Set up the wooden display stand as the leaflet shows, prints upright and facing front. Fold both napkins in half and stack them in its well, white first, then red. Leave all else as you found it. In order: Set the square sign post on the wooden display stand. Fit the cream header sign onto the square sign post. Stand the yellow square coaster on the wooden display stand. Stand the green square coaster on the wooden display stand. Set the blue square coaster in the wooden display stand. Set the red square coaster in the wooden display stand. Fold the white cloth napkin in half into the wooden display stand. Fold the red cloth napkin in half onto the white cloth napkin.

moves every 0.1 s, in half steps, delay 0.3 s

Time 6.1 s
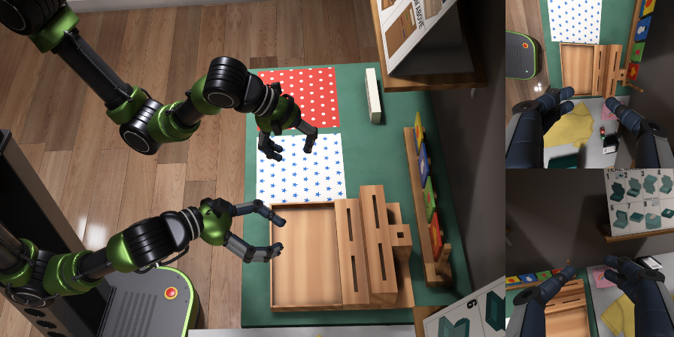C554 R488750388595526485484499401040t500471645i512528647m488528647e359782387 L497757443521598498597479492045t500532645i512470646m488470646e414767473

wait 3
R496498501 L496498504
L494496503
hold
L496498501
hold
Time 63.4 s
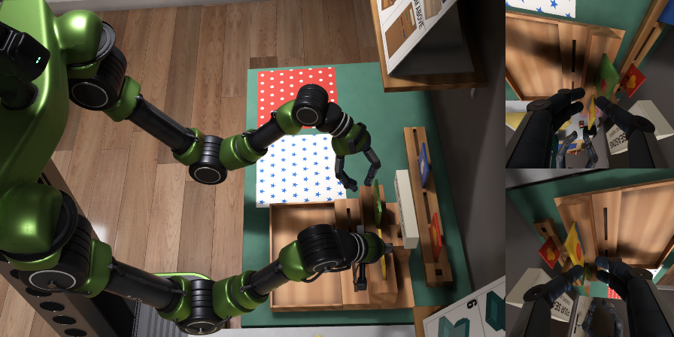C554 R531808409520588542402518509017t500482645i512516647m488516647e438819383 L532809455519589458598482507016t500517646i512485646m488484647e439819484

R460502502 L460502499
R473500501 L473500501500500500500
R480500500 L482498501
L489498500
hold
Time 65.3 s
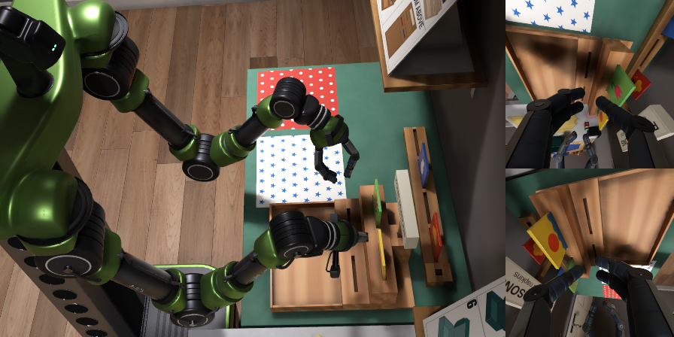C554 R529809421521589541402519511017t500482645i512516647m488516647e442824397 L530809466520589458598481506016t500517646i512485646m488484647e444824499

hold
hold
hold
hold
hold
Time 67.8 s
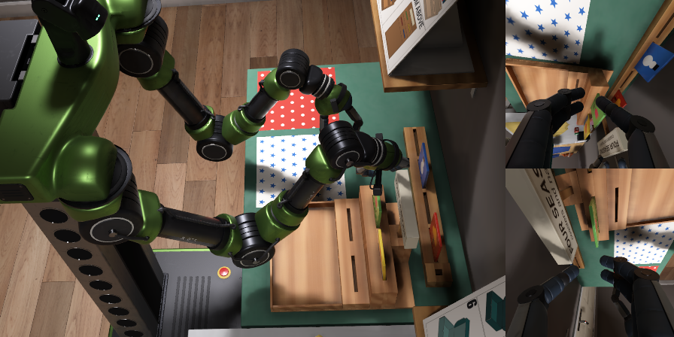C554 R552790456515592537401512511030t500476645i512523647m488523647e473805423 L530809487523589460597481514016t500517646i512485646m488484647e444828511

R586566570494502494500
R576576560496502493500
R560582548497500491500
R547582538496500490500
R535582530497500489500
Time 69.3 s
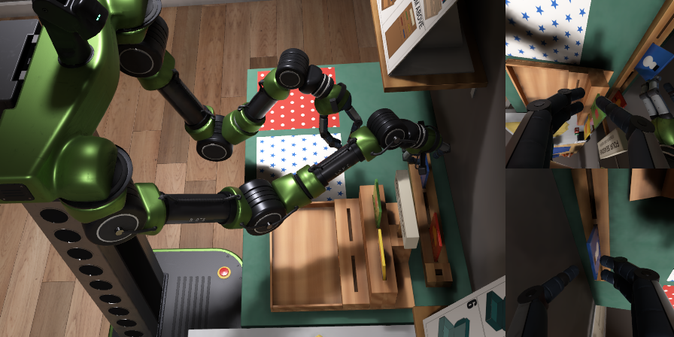C554 R583826484526592529403523510030t500476645i512523647m488523647e475798434 L530809487523589460597481514016t500517646i512485646m488484647e444828511

R499502499
hold
hold
hold
hold
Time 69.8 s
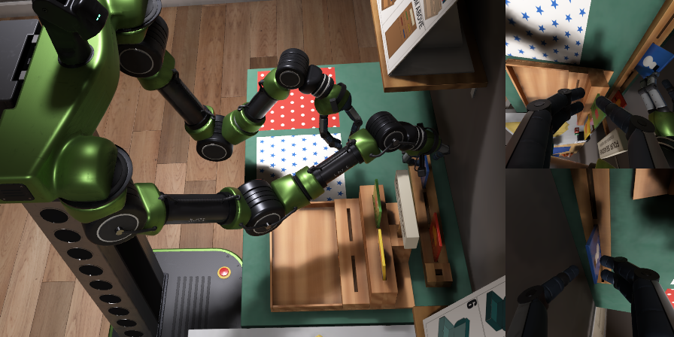C554 R584828484526592529404524510030t500476645i512523647m488523647e475798434 L530809487523589460597481514016t500517646i512485646m488484647e444828511

hold
R497496497 L497498497
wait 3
R501508499500498506500t500504500i500495500m500495500
R501520499501496513500t500505500i500494500m500494500 L499498499
R504530499501494521500
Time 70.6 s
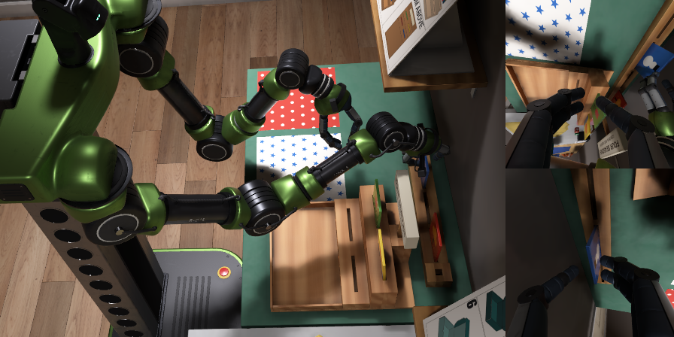C554 R584828484526592529404524510030t500476645i512523647m488523647e475799434 L530809487523589460597481514016t500517646i512485646m488484647e444828511

R504536499501492524500i500499500m500499500
R506538497502492526500t500504499i500496499m500496499
R506534497502492523500t500502500i500498500m500498500
R501522499501496516500t500504499i500495499m500495499
Rt500501500i500499500m500499500
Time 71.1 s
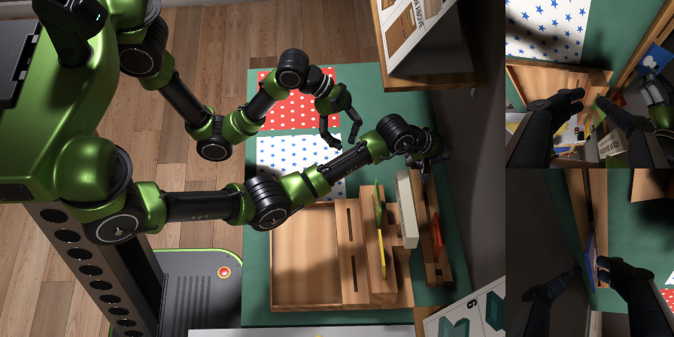C554 R585834484513594530401511506020t500481645i512518647m488518647e481791434 L530809487523589460597481514016t500517646i512485646m488484647e444828511

hold
Rt500499501i500501500m500501500
hold
R497498497i500501500m500501500
Rt500505500i500495500m500495500 Lt500507500i500492501m500493500
Ri500495500m500495500
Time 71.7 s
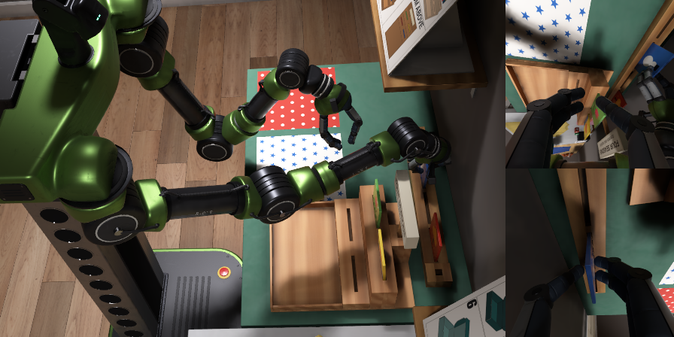C554 R585837484506595531400504505016t500483646i512515646m488515646e484786434 L530809487523589460597481514016t500517646i512485646m488484647e444828511

Rt500505500 Li500494500
Rt500505500i500495500m500495500 Li500497500
Rt500505500i500495500m500495500
Rt500501500i500495500m500495500
Rt500504498i500498499m500498499
Rt500510495i500494497m500494497
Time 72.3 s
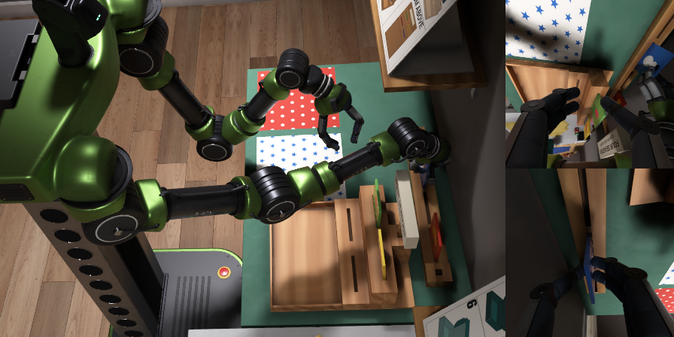C554 R585837484506595531400505505004t500489646i512510647m488510647e484786434 L530809487523589460597481514030t500524646i512477647m488477647e444828511

Rt500516492i500491495m500491495
Ri500489495m500489495
R496488498500500497500t500515493
R492470500500500492500i500489495
R484446498500500489500
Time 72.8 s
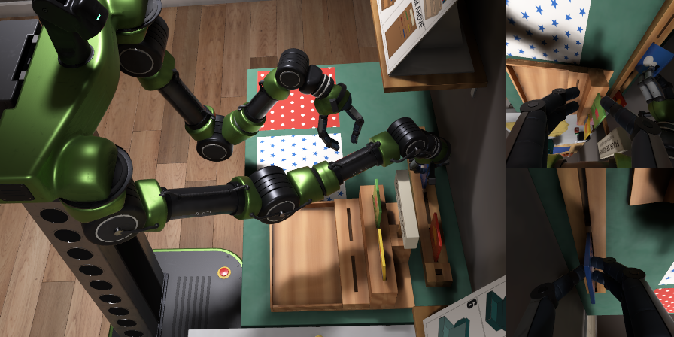C554 R585837484506595531400504505002t500490645i512509646m488509646e484786434 L530809487523589460597481514030t500524646i512477647m488477647e444828511

R475422497500500486500
R465398492502500490500
R454380489502502496500
R444370482504502502500
R436366473504502504500
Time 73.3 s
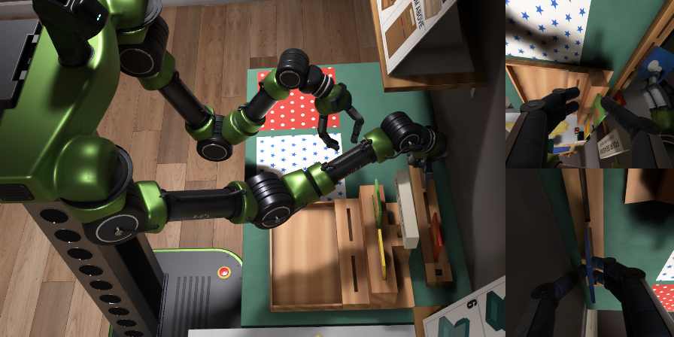C554 R582826484512594531401511505001t500491645i512509646m488509647e480793433 L530809487523589460597481514030t500524646i512477647m488477647e444828511

R424374462506502506500
R415384449t500513494m500488495
R404400437504502504500
R396418425506502503500
R390440414506502503500 L507504493
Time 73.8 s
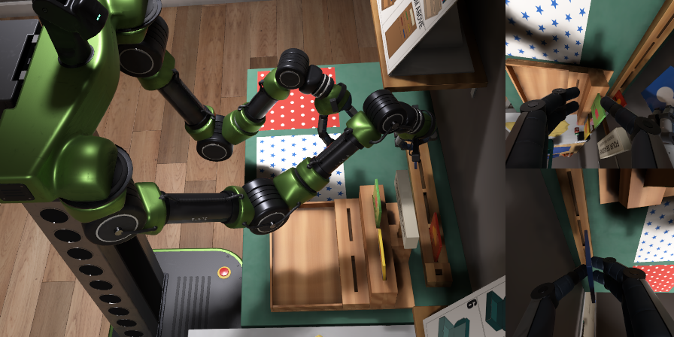C554 R569801479512593533401510507001t500491645i512509646m488509647e477796432 L530809487523589460597481514030t500524646i512477647m488477647e444828511

R388462405507502502500 L524514488497502500500
R388486397507502499500 L553526477494504500500
R394508391506502497500 L581540466490506498500
R399532389506502494500 L604548456486508497500
R409552388504502493500 L616548447482510495500
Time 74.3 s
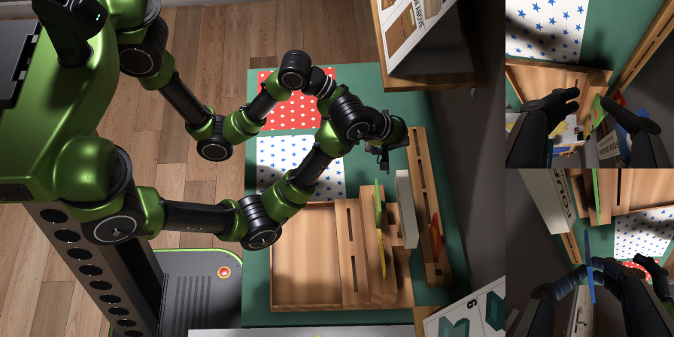C554 R548789462513592537401510509001t500491645i512509646m488509647e471806425 L534811486522588458597482513030t500524646i512477647m488477647e445828510

R423566394503502492500 L620546440482512495500
R439574404503502492500 L620542432482512498500
R454568423503502492500 L615538423483512500500
R467556443502502493500 L607532418483510502500
R480540461500500494500 L594526416486508505500
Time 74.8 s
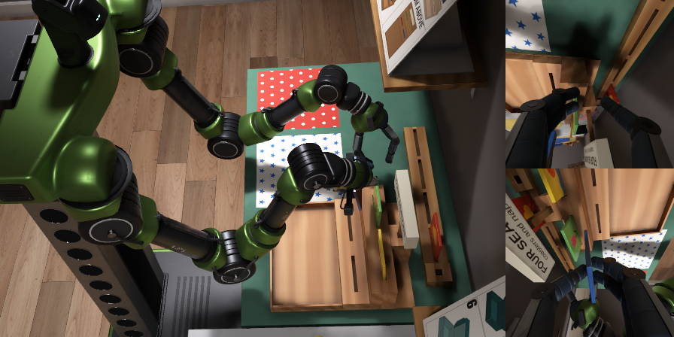C554 R531799441519590540402515511001t500491645i512509646m488509647e454822411 L556820475520583447598482508030t500524646i512477647m488477647e455823509

R488526476 L578522420487508507500
R490516484 L565518424491506508500
R493510490 L555514425493504510500
R496506493i500488495m500487494 L545510432494502511500
L534508443496502510500
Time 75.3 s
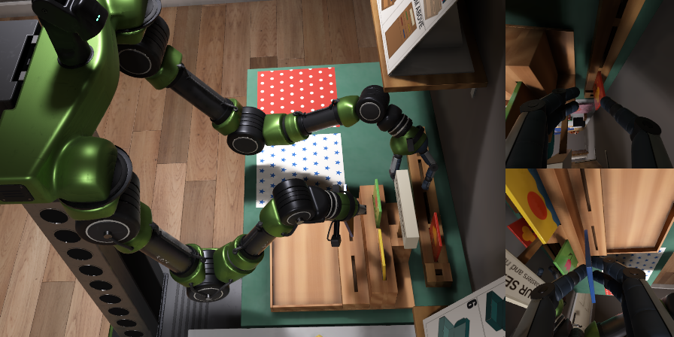C554 R526808432522589541402519512001t500491645i512509646m488509647e442828406 L575826458512578439599487503030t500524646i512477647m488477647e470813504

R497500497501500499500 L522504457
L513502471498502504500
R496498501 L509500480
L505500487500500503500
L503498492499500501500
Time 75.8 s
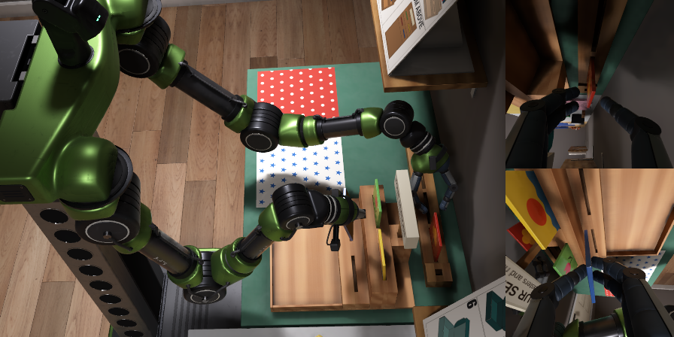C554 R526809431522589541403519512001t500491645i512509646m488509647e440828405 L582828447506577436600493501030t500524646i512477647m488477647e478805499

hold
hold
hold
hold
hold
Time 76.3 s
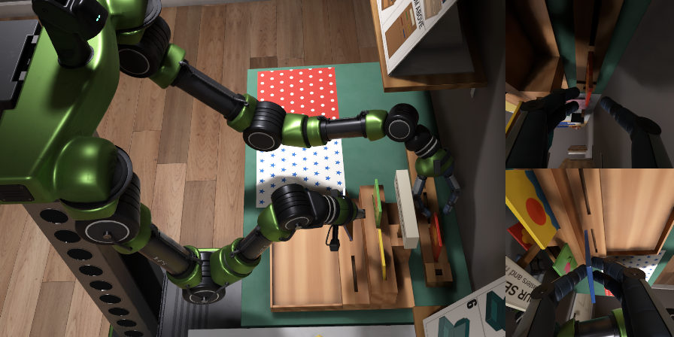C554 R526809431522588541403519512001t500491645i512509646m488509647e440828405 L583828445505576436600495501030t500524646i512477647m488477647e480803498

R499498501 L497500503
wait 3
L497508494t500495500i500505500m500505500
L497518489501500501500t500494500
Rt500512495 L498528483500502503500t500494500i500506500m500505500
L498532480t500497499i500502499m500502499
R499498501 L498534480500502503500t500492497i500506498m500506498
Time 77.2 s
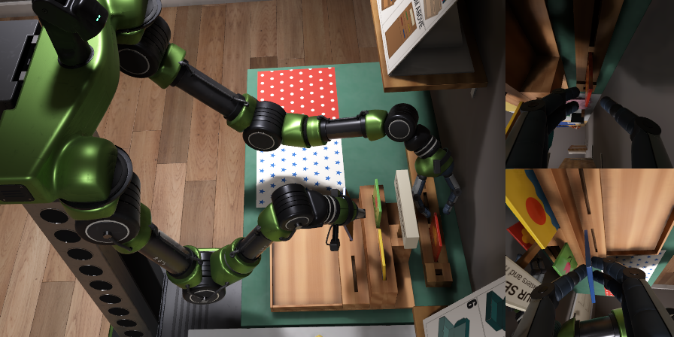C554 R526809432522588541403519512001t500491645i512509646m488509647e440828405 L583829445505576436600495501026t500522646i512479647m488479647e480804498

L498532483500502503500t500499500i500502500m500502500
L497522489
Li500499501
hold
hold
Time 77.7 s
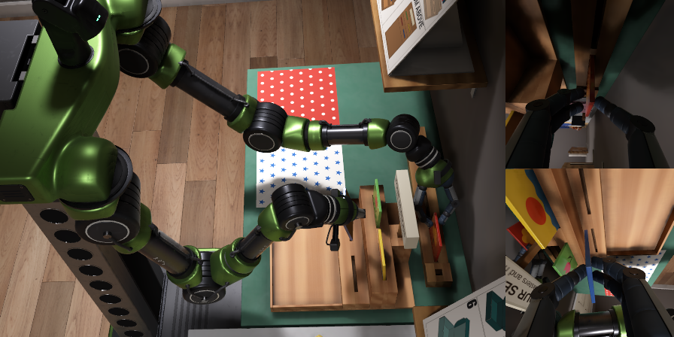C554 R526809432522588541403519512001t500490645i512509646m488509647e440828406 L583836441502577436600497499013t500515645i512485646m488485646e480802497

Lt500495500i500504500m500504500
Li500505500m500505500
Lt500494500i500505500m500505500
Lt500494500i500505500m500505500
Lt500494500i500505500m500505500
Lt500499500i500502500m500505500
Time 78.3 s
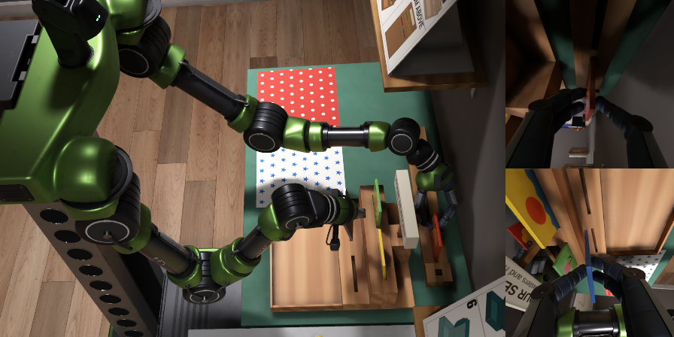C554 R526809432522588541403519512001t500490645i512509646m488509647e440828406 L583837440502577436600497499009t500513646i512488647m488487647e480802496

Lt500494497i500504498m500504498
Lt500489494i500508496m500508496
L499496501t500484491i500511494m500511494
L496482501500500497500
Rm500486493 L491466505500500494500t500485493i500512495
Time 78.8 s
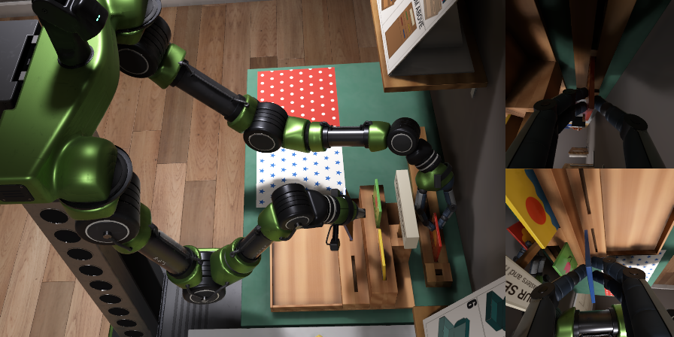C554 R526809432522588541403519512001t500490645i512509646m488509647e440828406 L583837440502577436600497499002t500510646i512490647m488490647e480802496

L485454522502500490500m500512495
L478452546503498486500
L467454578505498482500
L455458604505498479500
L446456618505496476500
